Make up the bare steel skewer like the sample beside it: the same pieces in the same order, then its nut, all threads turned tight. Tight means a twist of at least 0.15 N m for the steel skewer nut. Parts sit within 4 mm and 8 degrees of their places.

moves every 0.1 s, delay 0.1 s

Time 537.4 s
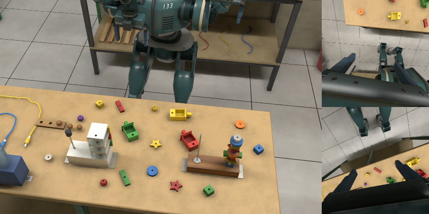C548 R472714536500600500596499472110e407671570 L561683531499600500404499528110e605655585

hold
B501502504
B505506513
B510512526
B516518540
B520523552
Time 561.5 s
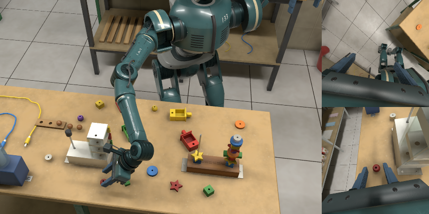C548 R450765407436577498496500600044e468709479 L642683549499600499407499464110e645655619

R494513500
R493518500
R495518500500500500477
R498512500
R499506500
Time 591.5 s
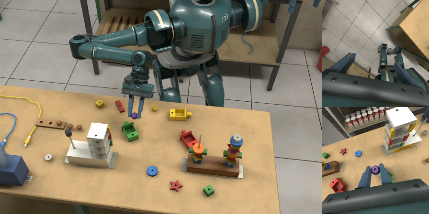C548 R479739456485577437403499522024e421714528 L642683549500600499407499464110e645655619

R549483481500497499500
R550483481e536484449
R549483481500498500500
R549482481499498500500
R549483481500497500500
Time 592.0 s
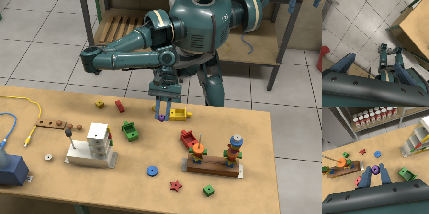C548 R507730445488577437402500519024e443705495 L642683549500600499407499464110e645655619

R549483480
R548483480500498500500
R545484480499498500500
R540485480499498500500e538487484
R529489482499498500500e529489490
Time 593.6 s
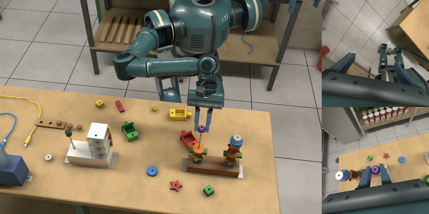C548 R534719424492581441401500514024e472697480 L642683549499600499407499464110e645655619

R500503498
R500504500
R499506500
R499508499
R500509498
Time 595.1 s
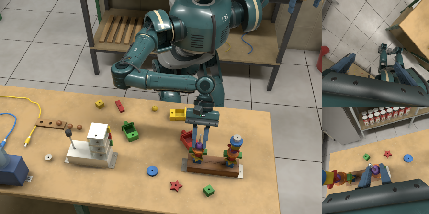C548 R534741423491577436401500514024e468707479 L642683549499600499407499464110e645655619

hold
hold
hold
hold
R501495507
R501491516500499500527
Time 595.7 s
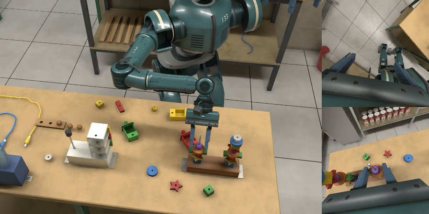C548 R534741423491577437401500514039e468707479 L642683549499600499407499464110e645655619

R496487526500492500500
R487489531500485500500e467494516
R473498525500482500500
R463508516500481500500
R458516506501480500500
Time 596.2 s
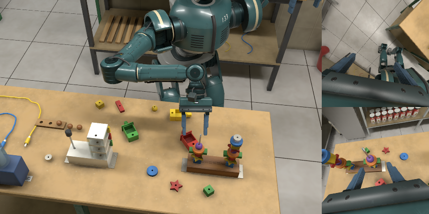C548 R527737436504576435400500494066e450707489 L642683549499600499407499464110e645655619

R459520499501480500500
R463522487501480500500
R471524477500480500500
R483524467500481500500
R494523461500481500500
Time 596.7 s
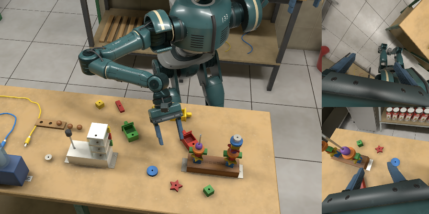C548 R509748430526577441409500459066e434713504 L642683549499600499407499464110e645655619

R503522458500480500500
R508523459500480500500
R511527462500480500500
R511529468500481500500e526508475
R509527479500485500500
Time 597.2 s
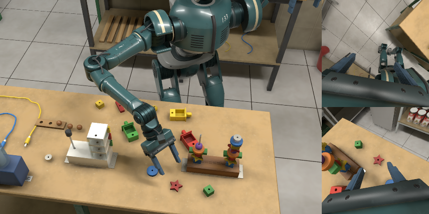C548 R511760409545577454428500430066e444717494 L642683549499600499407499464110e645655619

R507520489499490500500
R505512497499495500500
R503504499
hold
hold
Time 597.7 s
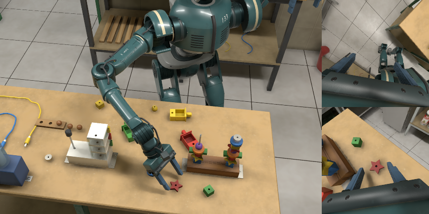C548 R513768405550576460437500422066e447719491 L642683549499600499407499464110e645655619

hold
hold
hold
R500499500
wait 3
R500503499500499500500
R501506497
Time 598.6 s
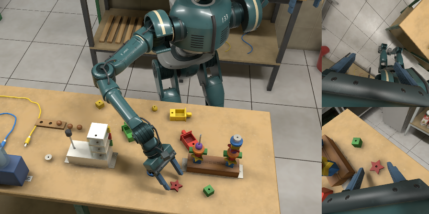C548 R513767405550576459437500422066e448719491 L642683549499600499407499464110e645655619

R502509496
R503509497500500500474
R502507499
R501504500
hold
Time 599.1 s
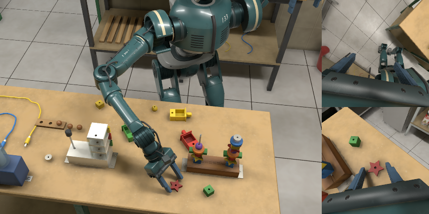C548 R514771404550576460438500422049e449721490 L642683549499600499407499464110e645655619

hold
hold
R499492500500502501493
R499483500500504501504
R497470504500510500500
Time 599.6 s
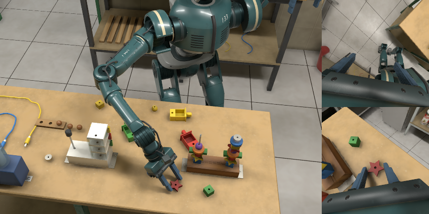C548 R514768404549577458436499423047e449719490 L642683549499600499407499464110e645655619

R495463511500515500500
R492462520500518500500
R492465527500519500500
R497466529500519500500
R504466528501519500500
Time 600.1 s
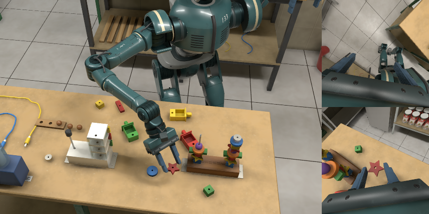C548 R511750414534576445416499446047e440713497 L642683549499600499407499464110e645655619

R511466527501519500500
R516466526500520500500
R519467523500519500500
R522468522500519500500e521482483
R524470521501519500500e528479480
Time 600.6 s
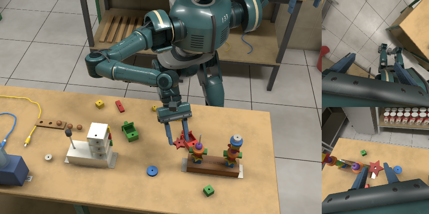C548 R518734426516577438403499474047e443708495 L642683549499600499407499464110e645655619

R528470520500520500500e537477477
R531474516500519500500e543478477
R532478511500518500500e545478480
R525485503501514500500
R516490496500510500500
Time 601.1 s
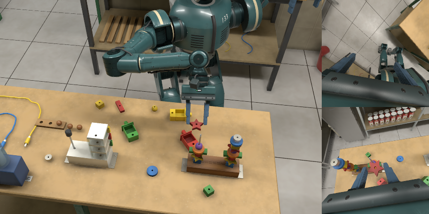C548 R534720434494577436400499509047e466695483 L642683549499600499407499464110e645655619

R507496495
hold
R500500500500500500500
hold
R500500498
R499500492502500499500
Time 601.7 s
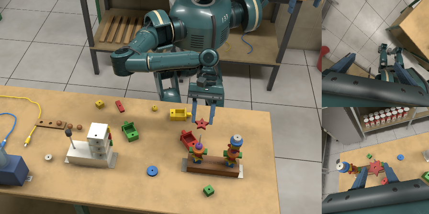C548 R535719433491577437401499514047e469694481 L642683549499600499407499464110e645655619

R498500485504500499500
R498500482505500499500
R498501484505500499500
R498502489
R498502493502500500500
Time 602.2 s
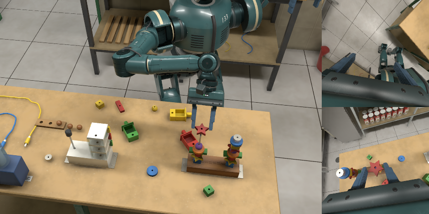C548 R534719426492581442401500514047e471695481 L642683549499600499407499464110e645655619

R499503497
R500504499
R500506500
R500507499
R500509499
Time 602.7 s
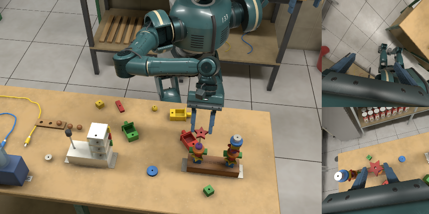C548 R534721424492582443401500514047e471695480 L642683549499600499407499464110e645655619

R500510498
R499512500495496500500
R500515502491490500500
R500517502493486500500
R500517501498484500500
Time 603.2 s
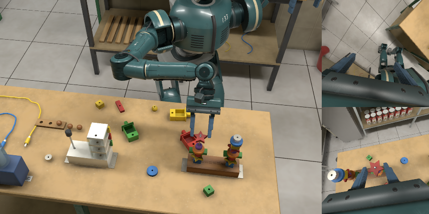C548 R534727425497577436400500505047e465700482 L642683549499600499407499464110e645655619

R500517500500483500500
R500515500500485500500
R500511500500491500500
R500505500500496500514
R500502500
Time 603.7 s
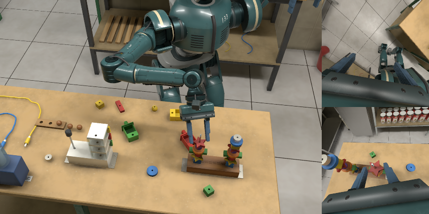C548 R534735425512577437402500482048e459704484 L642683549499600499407499464110e645655619

hold
hold
hold
hold
R498494510
R495488522500500500485
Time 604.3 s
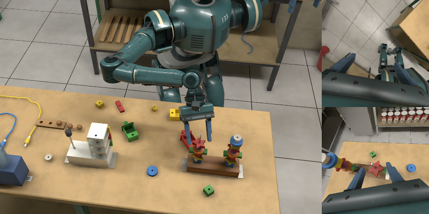C548 R534734426512577437402500481061e458704484 L642683549499600499407499464110e645655619

R486485533501498500500
R477487539502495501500e470496520
R467495540503493501500e460500529
R461502538503493501500
R457507535503493500500
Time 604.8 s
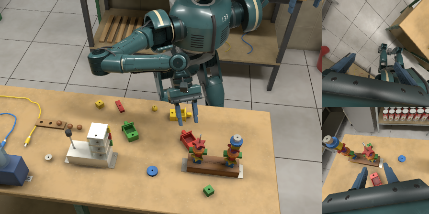C548 R521730445516578440404500473046e442704496 L642683549499600500407499464110e645655619

R455510533502493500500
R454513531502493501500
R453513531503493501500
R454513530503493501500
R454514529502493501500
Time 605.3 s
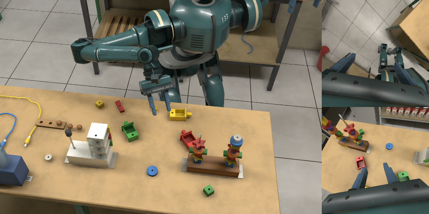C548 R498736461523581446408500461046e422713525 L642683549499600499407499464110e645655619

R453514529502493501500e485523568
R453514529503493501500
R454513529503493501500
R454513529502493502500
R453514530502493502500e510520558
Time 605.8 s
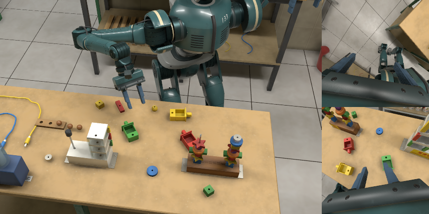C548 R474743476528583452413500450046e419724560 L642683549499600499407499464110e645655619

R453514530502493502500e514520552
R454514530502493502500e516517546
R454515530502493502500e517513539
R453516530503493502500e516510533
R457517527502493501500e515509526
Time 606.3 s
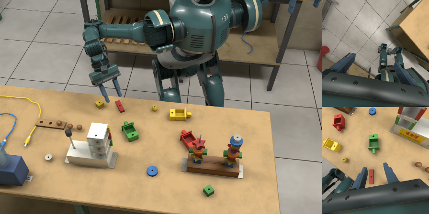C548 R452750491531585457419500441046e425732580 L642683549499600499407499464110e645655619

R471514518502495501500
R486508509
R494505504501499501500
R494505503500499501500e502506499
R494505503e503513497
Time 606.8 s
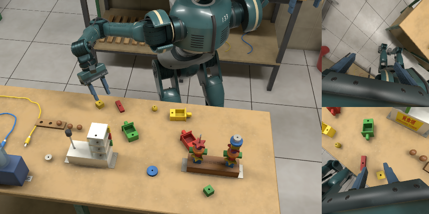C548 R441756498533586461423500436046e430735588 L642683549499600499407499464110e645655619

R494504503500499501500e504519495
R494503503500499501500e508539483
R493503503500499501500e513559465
R493503502501499500500e518565451
R496502501e514544459
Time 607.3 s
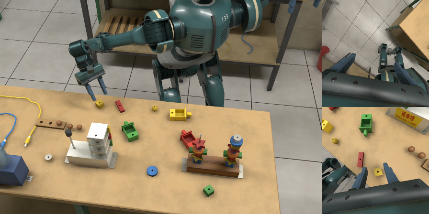C548 R438758499533586461425499434046e435757576 L642683549499600499407499464110e645655619

R499501500e507518479
hold
hold
hold
R500506501504499504500e495490507
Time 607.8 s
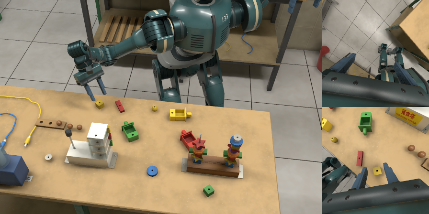C548 R438758499533586462425500434046e437762571 L642683549499600499407499464110e645655619

R499513503509499507500e489480513
R498518504512498510500e486474515
R497519503512498511500e485471512
R498519502510498510500e487473510
R498519502508498508500e490475509
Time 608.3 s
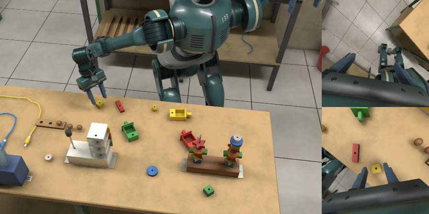C548 R437766501521595478427500432046e432752576 L642683549499600499407499464110e645655619

R499519501e494480510
R500517500501499502477e497484511
R500512500e498488508
R501505500500500500500e498490505
hold
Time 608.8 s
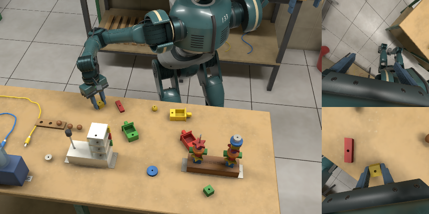C548 R437774501515598484428500431028e429741581 L642683549499600499407499464110e645655619

R500500500
hold
R500500500500500500495
R500499500
R501492499500501500500e496490500
R503483497500503500500e492479499
R514473490500505500500e487470492
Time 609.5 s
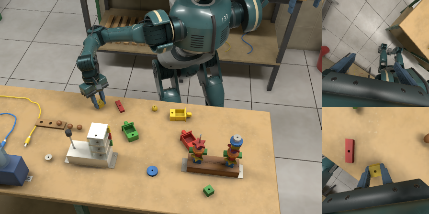C548 R437770500515598484427500432028e427737581 L642683549499600499407499464110e645655619

R525469483500508500500e485473480
R535469476500510500500e484481466
R540473472500511500500e485487455
R543476469499511499500
R544479469499511499500
